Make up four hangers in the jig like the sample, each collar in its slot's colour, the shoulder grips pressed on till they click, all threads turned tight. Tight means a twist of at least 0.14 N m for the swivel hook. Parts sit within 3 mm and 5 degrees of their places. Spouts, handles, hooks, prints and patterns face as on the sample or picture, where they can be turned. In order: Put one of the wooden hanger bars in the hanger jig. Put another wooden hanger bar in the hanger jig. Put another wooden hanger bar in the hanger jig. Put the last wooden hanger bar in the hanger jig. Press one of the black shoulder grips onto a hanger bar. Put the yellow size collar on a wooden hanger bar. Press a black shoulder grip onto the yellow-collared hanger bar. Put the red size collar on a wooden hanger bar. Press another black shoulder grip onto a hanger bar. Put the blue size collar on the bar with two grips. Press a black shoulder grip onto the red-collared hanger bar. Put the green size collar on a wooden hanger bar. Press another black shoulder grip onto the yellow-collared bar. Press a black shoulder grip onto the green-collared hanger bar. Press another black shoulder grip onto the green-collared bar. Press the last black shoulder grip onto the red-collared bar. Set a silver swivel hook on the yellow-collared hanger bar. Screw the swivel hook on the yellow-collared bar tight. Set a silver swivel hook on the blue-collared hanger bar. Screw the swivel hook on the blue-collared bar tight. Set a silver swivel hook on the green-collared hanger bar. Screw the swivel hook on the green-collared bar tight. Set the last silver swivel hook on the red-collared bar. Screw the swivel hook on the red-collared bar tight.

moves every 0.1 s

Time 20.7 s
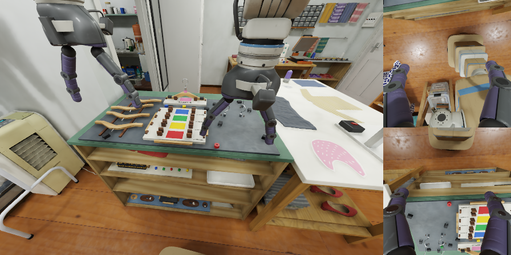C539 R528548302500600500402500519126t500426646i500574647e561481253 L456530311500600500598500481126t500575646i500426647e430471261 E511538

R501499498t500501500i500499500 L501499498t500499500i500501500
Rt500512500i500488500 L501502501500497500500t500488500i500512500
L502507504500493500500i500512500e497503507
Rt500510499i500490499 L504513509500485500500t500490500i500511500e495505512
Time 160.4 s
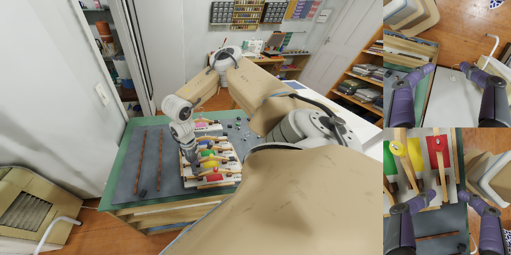C543 R506627319522597492503492400037t500473646i500527646e528531349 L394604240500600500409500458041t500529646i500471646e387518190 E452543

R442506482496466509500
R442507483496467509500
R443509483497467509500
R443510483498466510500
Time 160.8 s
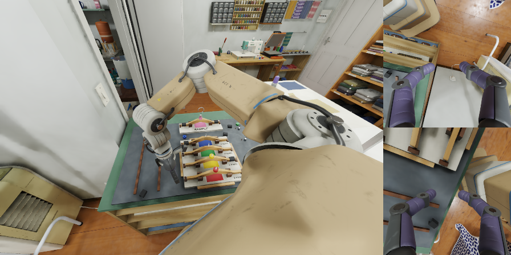C543 R481631313514599495550489414037t500473646i500527646e509532340 L394604239500600500409500458041t500529646i500471646e387519190 E452543

R444512483499466509500
R444514483500467509500
R445515484500468508500e465508465
R451516486501471507500
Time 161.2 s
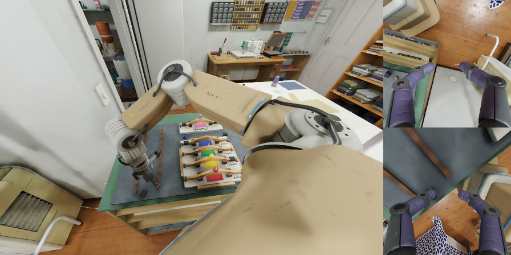C543 R458637306505600498585495447037t500473646i500527646e494536328 L394604239500600500409500458041t500529646i500471646e387519190 E452543

R465514490501480506500
R479512494501490504500
R492507499
hold
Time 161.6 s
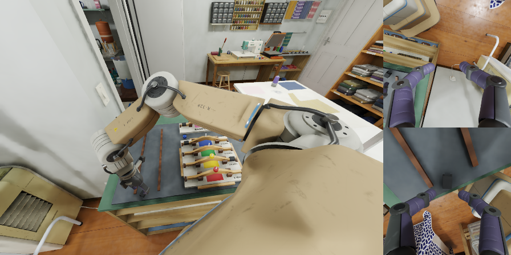C543 R447642303500600499593499464037t500473646i500527646e488539320 L395604240500600500409500458041t500529646i500471646e387518190 E452543

hold
hold
hold
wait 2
R503499501
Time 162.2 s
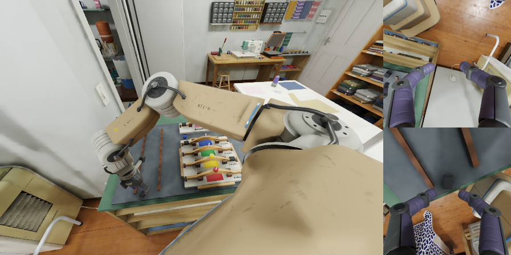C543 R447642303500600500593500464037t500473646i500527646e488539320 L394604239500600500409500458041t500529646i500471646e387518190 E452543

hold
hold
R502498500
hold
R502502501500499500500
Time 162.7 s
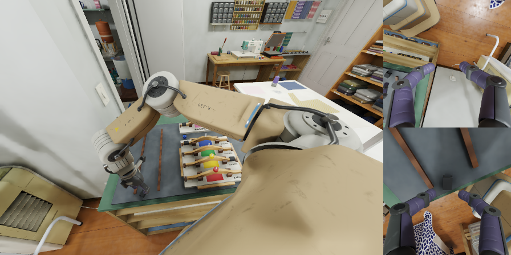C543 R447642303500600500593500464037t500473646i500527646e488539320 L394604239500600500409500458041t500529646i500471646e387518190 E452543

R503508501
R503516501500499500500
R503522501500499500500
R502521501
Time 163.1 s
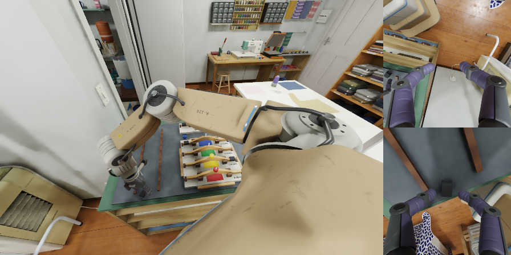C543 R447650304500600500594499465037t500473646i500527646e488544319 L394604239500600500409500458041t500529646i500471646e387518190 E452543

R502515500
R502508499
R502502500
hold
hold
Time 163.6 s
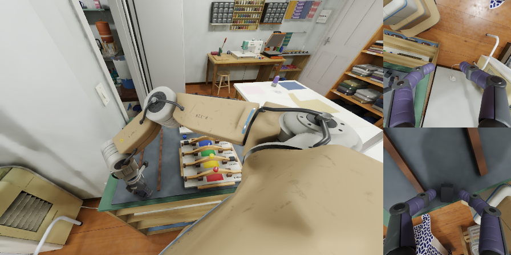C543 R447653304500600500594500465037t500473646i500527646e487547318 L394604239500600500409500458041t500529646i500471646e387518190 E452543

hold
R501499500t500512500i500489500
R502500500
Rt500511500i500489500
R502499500t500508497i500488496
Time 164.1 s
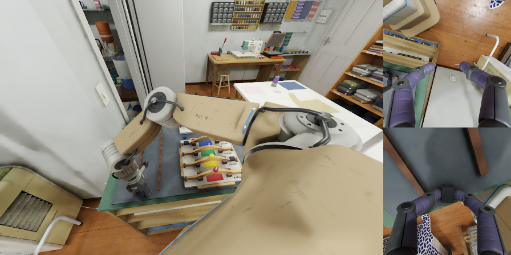C543 R447653304500600500594500465018t500483647i500518647e487548318 L394604239500600500409500458041t500529646i500471646e387518190 E452543

Rt500519490i500472486
Rt500529482i500459473
Rt500528484i500461475
Rt500529483i500458472
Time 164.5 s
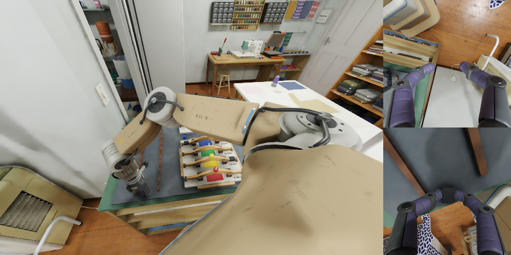C543 R447653304500600500594500465014t500486645i500517646e487548318 L394604239500600500409500458041t500529646i500471646e387518190 E452543

Rt500530482i500456470
Ri500455469
R502498500
R502492500
R504482501
R513469508500503500500
